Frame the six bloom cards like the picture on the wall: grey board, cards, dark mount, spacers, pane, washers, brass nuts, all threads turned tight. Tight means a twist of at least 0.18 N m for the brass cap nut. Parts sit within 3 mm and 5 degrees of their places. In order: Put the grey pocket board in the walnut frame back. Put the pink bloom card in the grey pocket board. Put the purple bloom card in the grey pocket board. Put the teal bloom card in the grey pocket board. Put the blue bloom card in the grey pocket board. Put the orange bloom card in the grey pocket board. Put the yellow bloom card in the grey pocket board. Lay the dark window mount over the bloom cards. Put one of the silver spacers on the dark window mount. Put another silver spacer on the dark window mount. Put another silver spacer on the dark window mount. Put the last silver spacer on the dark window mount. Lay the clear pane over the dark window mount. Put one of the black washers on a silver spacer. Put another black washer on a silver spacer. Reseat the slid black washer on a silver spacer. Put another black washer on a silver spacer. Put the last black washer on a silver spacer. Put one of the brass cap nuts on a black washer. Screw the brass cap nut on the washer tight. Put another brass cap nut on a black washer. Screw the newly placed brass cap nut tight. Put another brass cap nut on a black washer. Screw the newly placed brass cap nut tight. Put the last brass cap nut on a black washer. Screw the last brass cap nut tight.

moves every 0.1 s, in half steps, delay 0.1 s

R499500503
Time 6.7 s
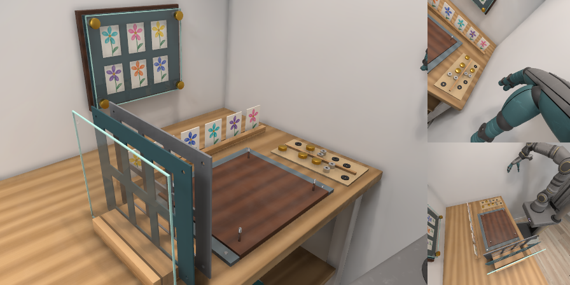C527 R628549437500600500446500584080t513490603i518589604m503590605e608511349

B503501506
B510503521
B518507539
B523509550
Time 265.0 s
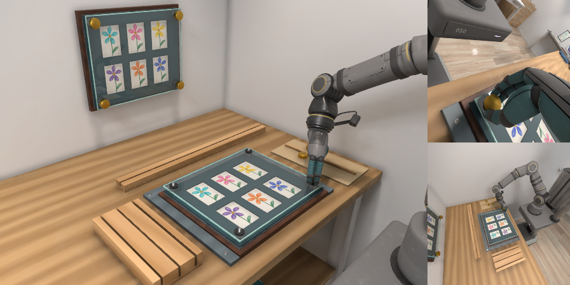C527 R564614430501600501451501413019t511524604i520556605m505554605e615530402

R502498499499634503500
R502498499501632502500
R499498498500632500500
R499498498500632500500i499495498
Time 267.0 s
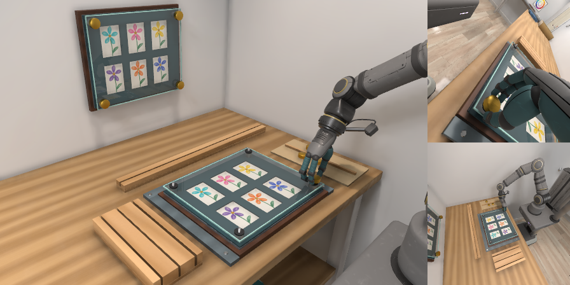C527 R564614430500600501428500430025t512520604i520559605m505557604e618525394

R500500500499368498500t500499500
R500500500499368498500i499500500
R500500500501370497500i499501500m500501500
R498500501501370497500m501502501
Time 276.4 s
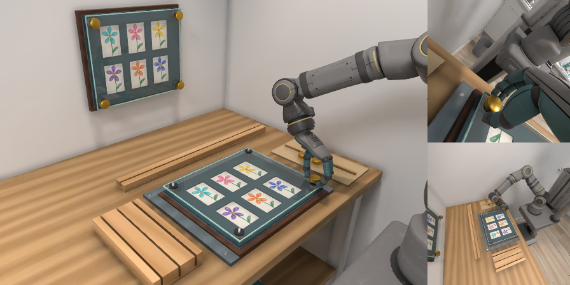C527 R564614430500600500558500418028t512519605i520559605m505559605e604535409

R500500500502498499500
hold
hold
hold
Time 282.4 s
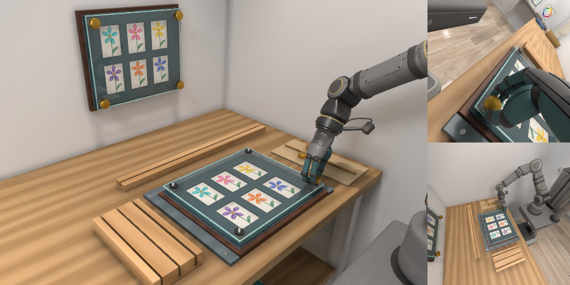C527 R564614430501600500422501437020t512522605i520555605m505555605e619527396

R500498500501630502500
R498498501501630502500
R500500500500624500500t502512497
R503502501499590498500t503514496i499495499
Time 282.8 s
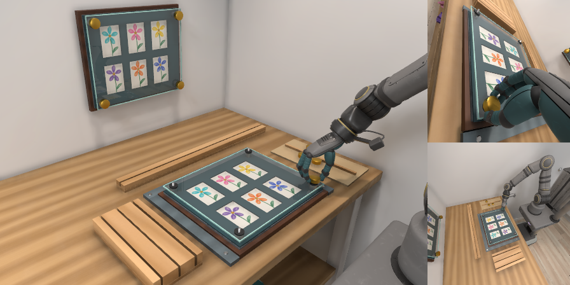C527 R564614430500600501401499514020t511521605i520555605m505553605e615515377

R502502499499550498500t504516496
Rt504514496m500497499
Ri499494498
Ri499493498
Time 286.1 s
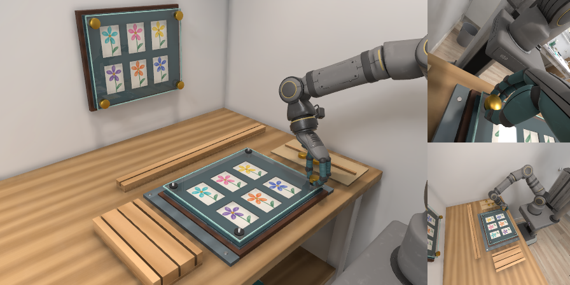C527 R564614430500600501517501402019t511524604i520556605m505555605e610534407

R500498500498648501500t503511497i499494499
R500498500500648500500t503512496i499494498m500496498
R500498500500648500500m500496499
R500498500501648502500t503513496
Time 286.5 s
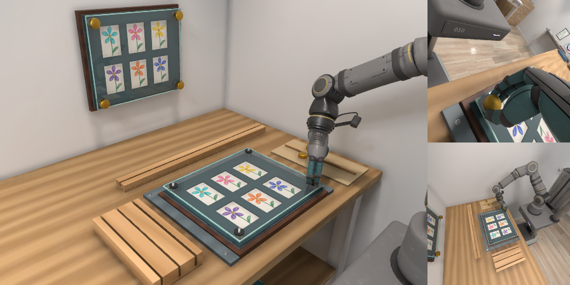C527 R564614430501600501440501420019t512524604i520556605m505555604e618527397

R500498500501648502500m500497499
R500498500501648502500
R500498500500640500500
R502500499500602500500
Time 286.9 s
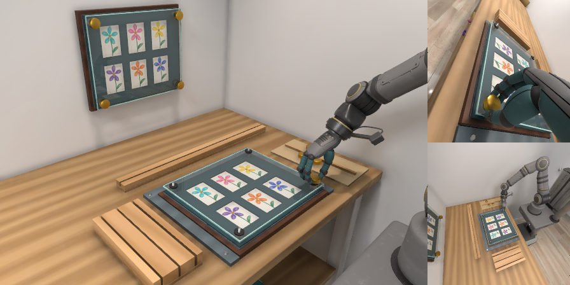C527 R564614431500600501402500480019t511523604i520555605m506554604e618519384

R501502497499558498500
hold
Rt505514496m499498500
hold
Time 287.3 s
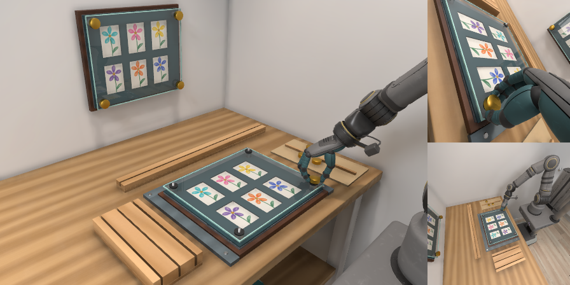C527 R564614430501600500403500525018t511524604i520555605m506554604e613514374

hold
R496498500500458500500t502507498i499497499m500499499
R494498499500416500500t499500500i500499500m501500500
R497498499500384500500t499499500i500501500m501501500
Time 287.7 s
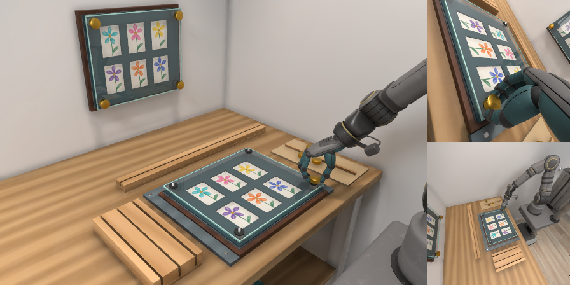C527 R564614430500600500402500522019t512523604i520556605m505554605e613515375

R499500498499372498500t499500500i500502500m500502500
R502502499499370498500t499500499i500503500m500503500
R502504499499368498500
R501502502499368498500i501500500m500502500
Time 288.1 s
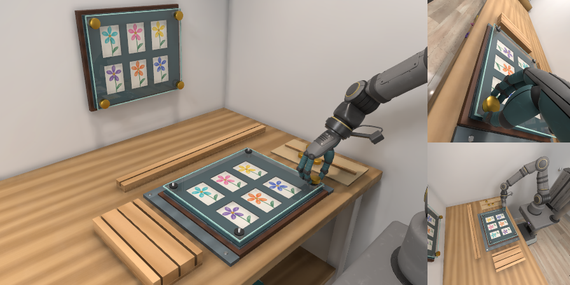C527 R564614430500600501409500458024t512519605i520557605m505556604e619522389

R501502502501368497500i500499500
R501502502501368497500
R500502500499368498500
R500500500499368498500
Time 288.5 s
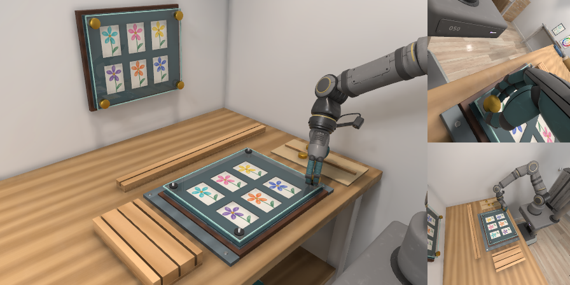C527 R564614430500600501470501405025t511520604i520557605m505558604e614533405

R500498500499370498500t501499500i500501500m500501500
R500498500499370498500t501499501
R498498501499378498500i500501501
R498500501499410498500m500501501
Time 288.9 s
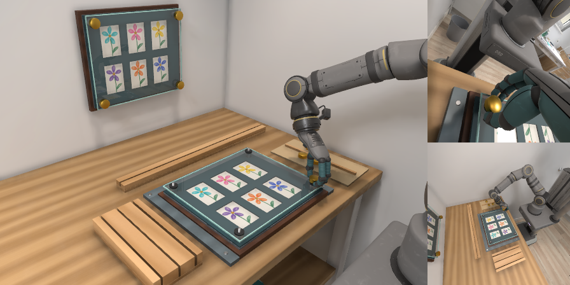C527 R564614430500600500533500406026t512519604i520558605m505558604e607536409

Rt501500500i500501500
hold
hold
hold
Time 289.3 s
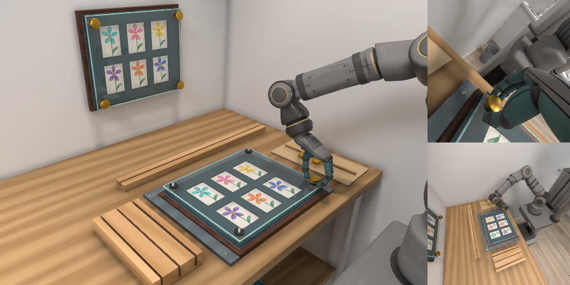C527 R564614430501600500567499425027t512519605i520559605m505559605e604536409

hold
Rt500505500i500496500m500495500
R500498500500508500500
R500498500501542502500t500505500i500496500e517504501
R501500502501580502500t500502499i499500500m500499499
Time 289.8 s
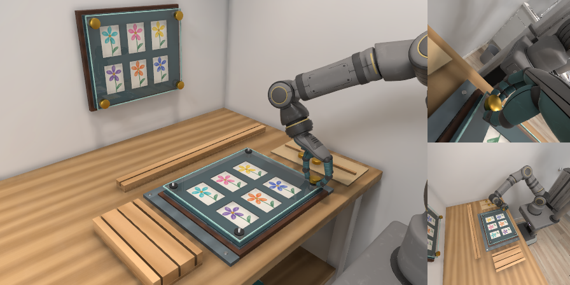C527 R564614430501600500566499425022t513522605i520557605m505556606e604536409

R501500502500612500500t501507498i499498499m500497498
R501500502500626500500t502512497i499496499m500495498
R501498502500632500500t503513497i499495499
R501498502500632500500t503513497i500494499m500494499
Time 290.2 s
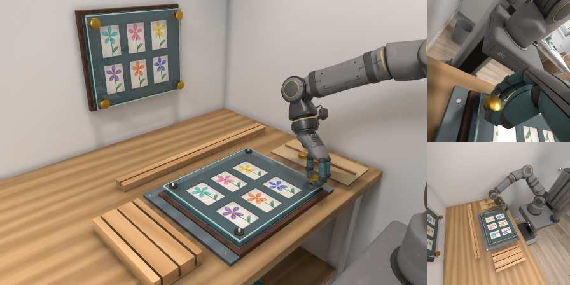C527 R564615430500600500512500401019t511523604i520556605m505555605e611535407

R501498502500634500500m500494498
R501498502500634500500
R500498500500634500500
R500498500500634500500t503513496
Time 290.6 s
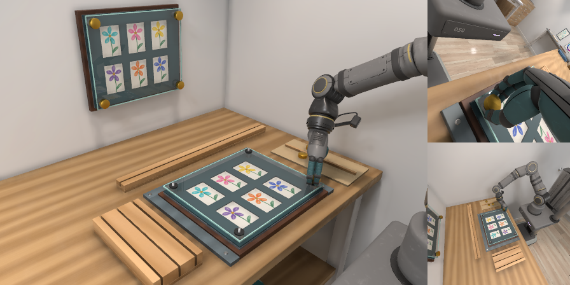C527 R564614430501600501442501419019t512523604i520555605m506554605e618528398

R500498500501634502500
R500498500501634502500
R500498500501634502500e475444398
R500498500500626500500t504514496m499496499
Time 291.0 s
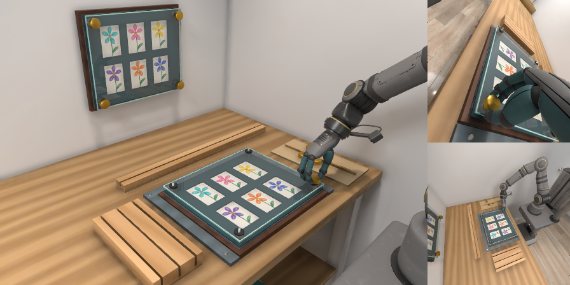C527 R564614431500600501402500480019t512522604i520555605m506553605e618518382

R502500499500592500500
R501502497499552498500
hold
hold
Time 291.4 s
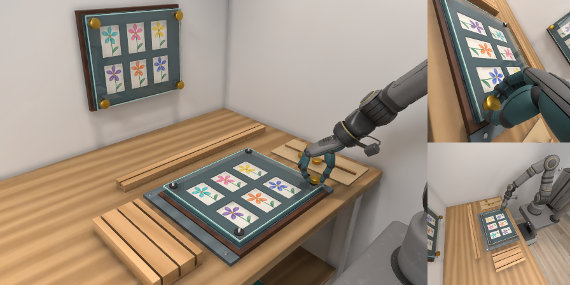C527 R564614431500600501404500528019t512523604i520555605m505553605e613514374

R499500498500502500500
hold
hold
hold
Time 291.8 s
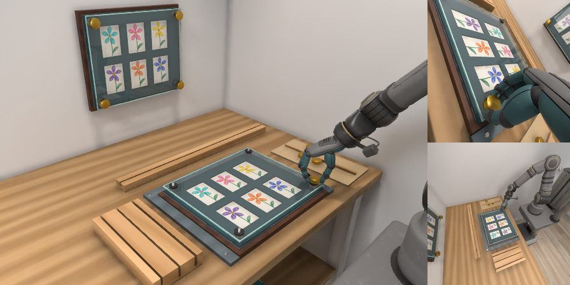C527 R564614431500600500405500530018t512523604i520555605m505553605e613514373

R497498499500456500500t502507498i499498499m500498499
R496498498500414500500t500499500i500499500m500499500
R497500499499382498500i500501500m500501500
R500502500499368498500t499500500i500502500m500502500
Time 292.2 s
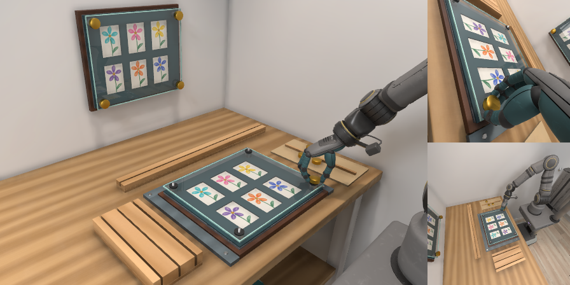C527 R564614430499600501400499504021t513520605i520555605m505553605e618518381

R502502499498364497500t499500500i500503500m500503500
R502504499498364497500t499499499i500503500m500503500
R503504501501364497500
R501502502501364497500
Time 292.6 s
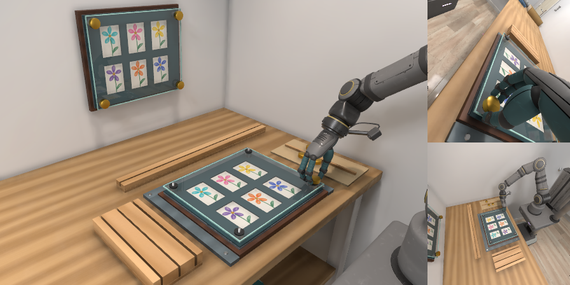C527 R564614430500600500424500435026t512519604i520558605m505556605e619527397

R501502502499364498500m500503500
R500500500499364498500t500501500
R500500500499364498500
R500500500499366498500
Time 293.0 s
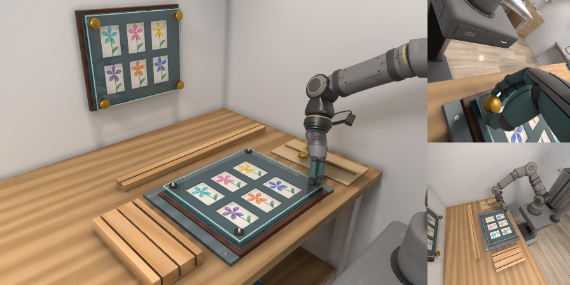C527 R564614430500600500480500402028t512518604i520559605m505559605e614533405

R498500501499366498500
R498498501499374498500i500501500
R498498501500408500500
R500498500500448500500
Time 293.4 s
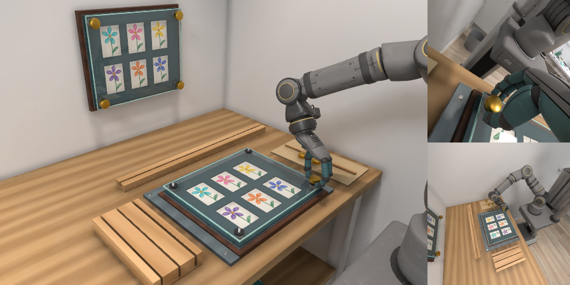C527 R564615430500600500559500419027t512519604i520559605m505560605e604536409

hold
Rm501500500
hold
hold
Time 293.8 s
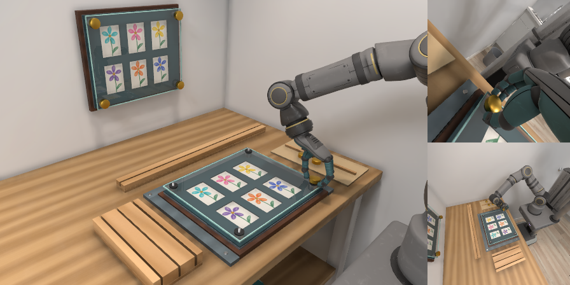C527 R564614430500600500571500429028t512519604i520560605m506559605e604536409

Rt500504500i500495500m500495500
Rt500510500i500489500m500489500
Rt501502500i499499500m500499500
R498500501500502500500t501510498i499496499m499496498
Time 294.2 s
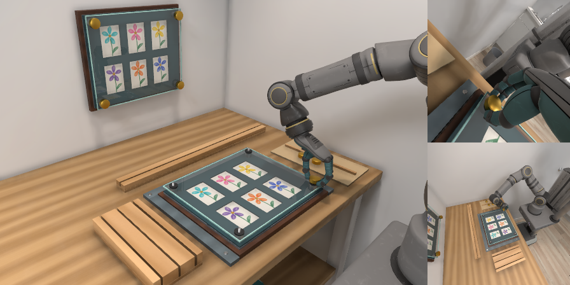C527 R564614430500600500570500429021t512522605i521556606m506555606e604536409

Rt503521492i498492496m499492495
R500500500500504500500t503526490i498488496m499488495
R500498500500518500500t503523491i498488496
R501498502500536500500t503524490i498485495m500488495
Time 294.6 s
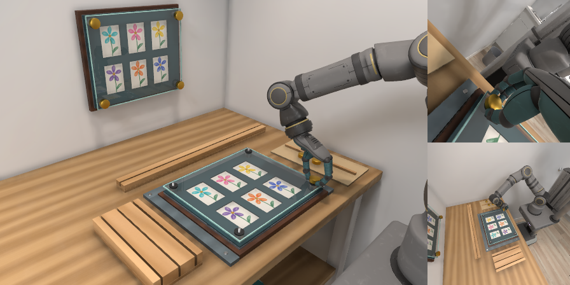C527 R564615430500600500569500428018t512525604i520556605m505555604e604536409

R501498502500550500500
R500498500500556500500
R500498500500558500500i498487496e522502498
R500498500500560500500
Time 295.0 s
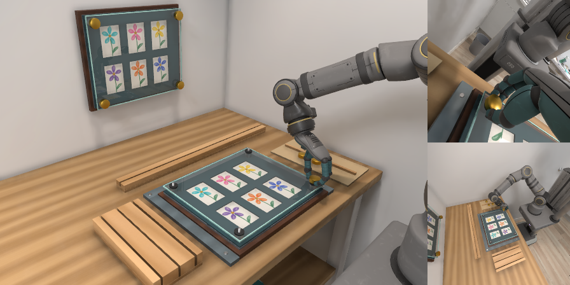C527 R564615430500600500544500410017t511525604i520555605m506554604e606536409

R500498500500560500500
R500498500500560500500
R500498500500558500500
R500498500500558500500
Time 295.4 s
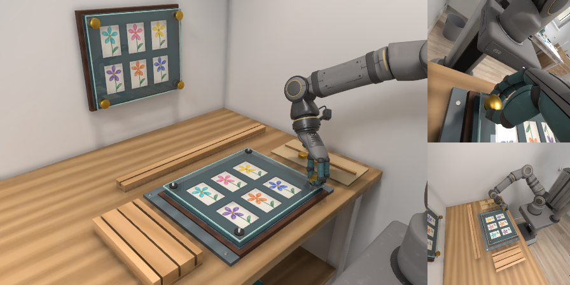C527 R564615430501600500516500401017t511525604i520555605m506554604e609536409

R500498500500558500500
R500498500503560501500
R500498500503560501500t506525490
R500498500500560500500
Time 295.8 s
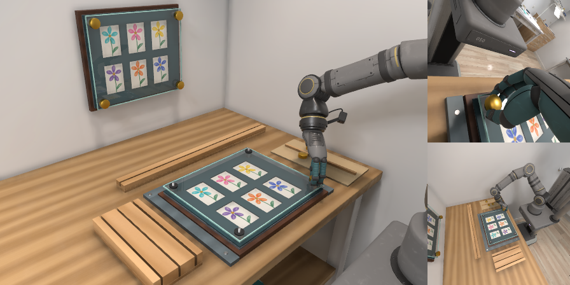C527 R564615430501600500484500401017t510525604i521555605m506554604e613534406

R500498500500560500500
R500498500500560500500
R500498500500560500500
R500498500500556500500
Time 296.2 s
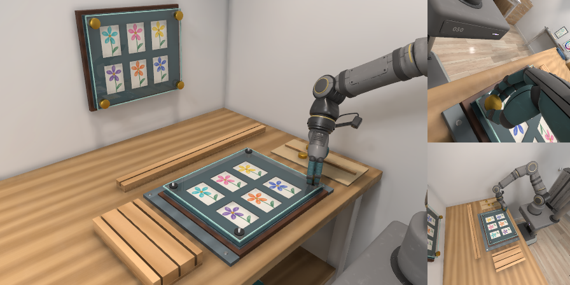C527 R564615430501600500448500414017t510525604i521555605m506554604e617530401

R498498501500540500500
Rt508525490
hold
hold
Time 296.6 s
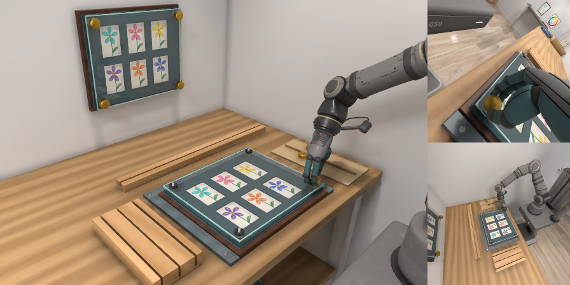C527 R564615430501600500435500424017t510525604i521555605m506554604e618528398

hold
R500498500501514502500
R500498500501526502500t509526490m499489496
R500498500502536499500
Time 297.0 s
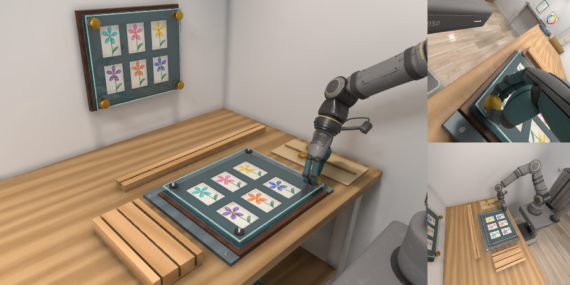C527 R564615430500600500432500427017t510525604i521555605m506554604e618528398

R499498498502536499500
R499498498500528500500
R500498500500516500500
hold
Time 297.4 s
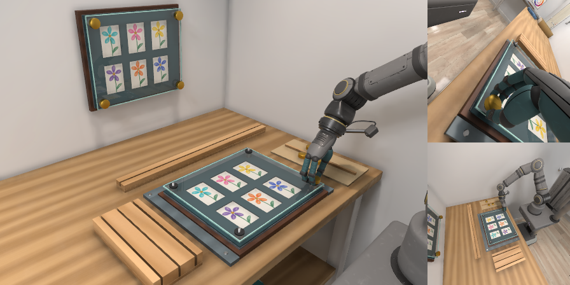C527 R564615430500600500420500441017t510525604i521555605m505554605e619525394

Rt510526489i497487496
hold
hold
R497498499500512500500
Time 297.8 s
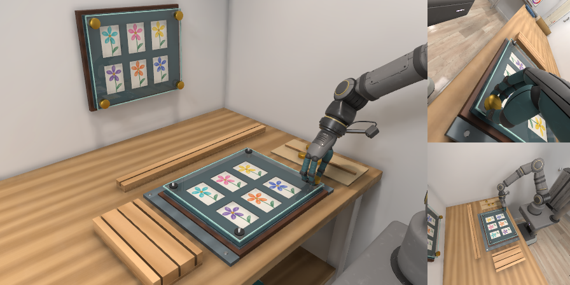C527 R564615430500600500419500441017t511525604i520555605m505554605e619525394

R497498499500526500500
R499498498500536500500
R499498498500538500500
R500498500500528500500e505490481
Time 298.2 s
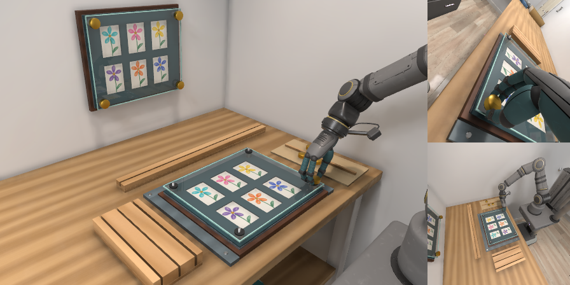C527 R564615430500600500411500454017t511525604i520555605m505554605e619523390

hold
hold
hold
hold
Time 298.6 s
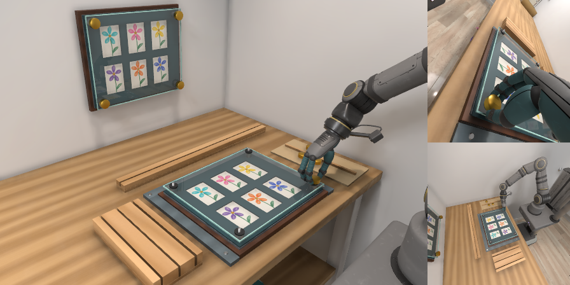C527 R564615430500600500408500460017t510525604i520555605m505554605e620523389

hold
Rt511526488
hold
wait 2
R499498498500516500500
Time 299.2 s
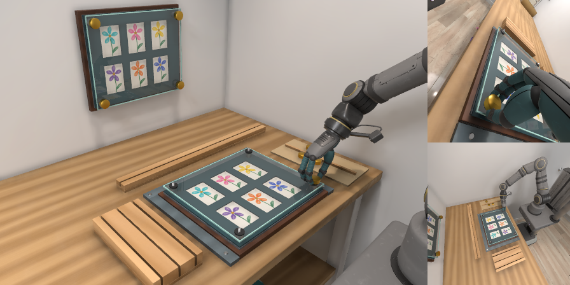C527 R564615430500600500408500460017t511525604i520555605m505554605e620523389

R499498498500528500500
R499498498502528499500
hold
hold
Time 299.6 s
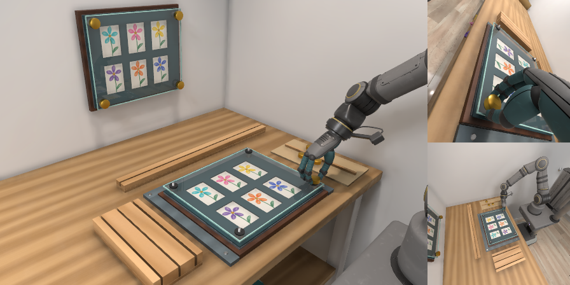C527 R564615430500600500404500470017t511525604i520555605m505554605e620521387

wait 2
Rt508520493i498490497m499492497
Rt503507498i499496499m500497499
Rt500499500i500501500m500501500
Rt501499500i500502500
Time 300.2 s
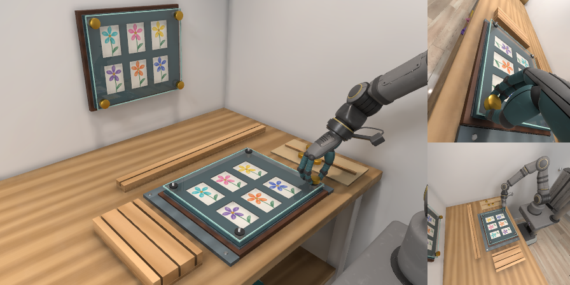C527 R564615430500600501404500472019t510523604i520555605m505554605e620521386

Rt501499500i500502500m500502500
Rt501499500i500503500m500502500
Rt502495500i500505500m500506500
R498496501t502493500i500505500m500506500
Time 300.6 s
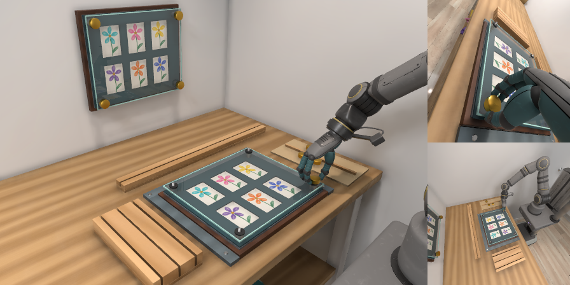C527 R564614430500600501404501472024t510521604i520558605m505557605e619521386

R498478501t502494500m500505500
R499458503t501497500i500502500
R502450518500508500500t501500500
R504456537498516501500
